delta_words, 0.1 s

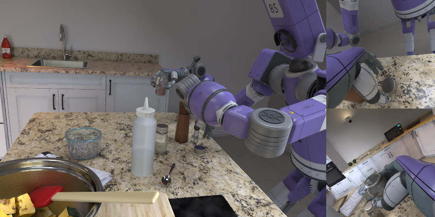R 12 233 1055, -29 37 -88, -96 -12 26, 39, tips 15 19 124, 23 73 125, 6 74 125, -10 43 56. L 170 379 879, -2 100 -1, -65 -2 -76, 58, tips 15 -10 124, 24 -83 125, 6 -83 125, -10 -40 66. Camera 1353, 2 30 95, 100 -8 0

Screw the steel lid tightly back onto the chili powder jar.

R right 0 close 15t504543483i498477493m499477491r500499500 L left 1 down 8 away 4 ccw 1 tipright 1 close 1t500500500i500499500m500499500r500500500
